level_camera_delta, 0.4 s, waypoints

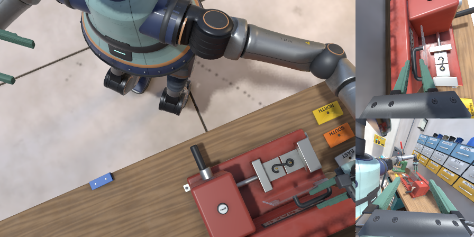R -330 643 195, 96 7 -27, -23 -34 -91, 80. L 342 857 -99, -38 83 -42, -38 27 88, 25. Camera 1964, -1 99 12, 100 1 0

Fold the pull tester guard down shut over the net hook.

R500500500 L492514520501499500475
